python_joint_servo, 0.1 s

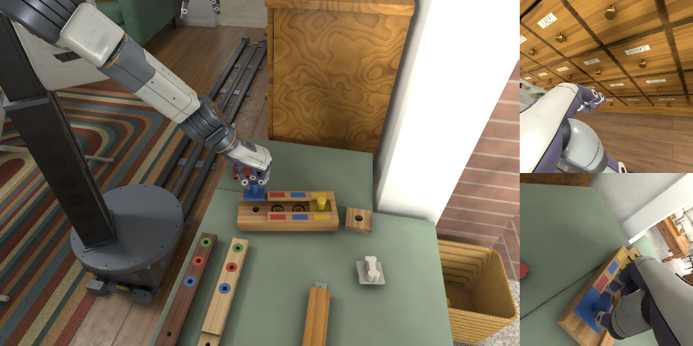R joints 4 122 -52 119 26 -15 89, 364 -553 80, -4 -11 -99, 98 -20 -2, 5, tips 15 33 124, 15 61 125, 7 45 63, -10 43 56, -22 42 51. L joints 100 39 -82 132 68 -97 90, 442 91 255, 0 0 -100, -100 0 0, 96, tips 15 12 123, 21 -106 124, 4 -106 125, -13 -107 122, -28 -104 102. Torso joints 626. Camera 146 -1126 693, 27 68 -68, 92 -39 -2
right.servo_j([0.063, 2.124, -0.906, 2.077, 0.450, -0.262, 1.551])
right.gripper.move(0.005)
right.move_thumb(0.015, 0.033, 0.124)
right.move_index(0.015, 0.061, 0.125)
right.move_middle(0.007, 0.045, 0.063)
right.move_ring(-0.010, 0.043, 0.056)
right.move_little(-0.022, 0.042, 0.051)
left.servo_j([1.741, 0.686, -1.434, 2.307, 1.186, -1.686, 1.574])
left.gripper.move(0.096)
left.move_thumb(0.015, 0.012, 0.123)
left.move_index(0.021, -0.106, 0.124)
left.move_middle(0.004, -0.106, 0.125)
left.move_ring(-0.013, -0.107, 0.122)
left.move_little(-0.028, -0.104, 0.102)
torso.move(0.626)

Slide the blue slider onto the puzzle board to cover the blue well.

right.servo_j([0.096, 2.110, -0.974, 2.026, 0.415, -0.208, 1.537])
right.gripper.move(0.000)
right.move_thumb(0.016, 0.042, 0.121)
right.move_index(0.017, 0.050, 0.121)
right.move_ring(-0.010, 0.043, 0.055)
right.move_little(-0.021, 0.041, 0.052)
left.servo_j([1.742, 0.686, -1.433, 2.306, 1.186, -1.686, 1.573])
